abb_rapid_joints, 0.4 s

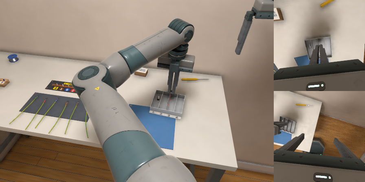R joints 112 16 -94 74 -70 97 -121, 666 -54 266, 0 0 -100, 0 -100 0, 128. L joints 81 35 -73 89 82 -101 39, 672 221 66, 1 0 -100, -22 -98 0, 6. Torso joints 601. Camera 23 317 626, 75 6 -66, 7 -100 0
T_ROB_R: MoveAbsJ [112.2,15.5,-94.4,73.9,-70.0,97.4,-121.1], vmax, fine, tool0;
T_ROB_R: g_MoveTo 128.0;
T_ROB_L: MoveAbsJ [80.9,35.2,-73.4,89.1,81.5,-100.7,39.4], vmax, fine, tool0;
T_ROB_L: g_MoveTo 5.8;
Set_torso [601.4];

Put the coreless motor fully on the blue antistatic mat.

T_ROB_R: MoveAbsJ [112.2,15.5,-94.4,73.9,-70.0,97.4,-121.2], vmax, fine, tool0;
T_ROB_L: MoveAbsJ [79.4,48.9,-71.4,103.0,85.3,-101.9,39.9], vmax, fine, tool0;
